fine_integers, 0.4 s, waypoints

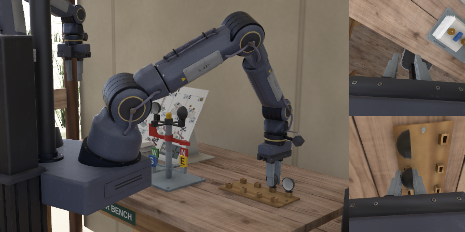R 472 -442 41, 0 1 -100, -97 25 0, 20. L 403 298 316, -1 0 -100, 21 -98 0, 31. Base. Camera -960 -997 533, 83 53 -19, 54 -84 0
47183,-44206,4094,-19220,24786,51,1976,40254,29824,31572,-31230,-3238,79,3050,0,0,0

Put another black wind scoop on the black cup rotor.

45210,-38395,16517,-22256,22200,30,81,40251,29826,31573,-31233,-3239,79,3050,6,21,3
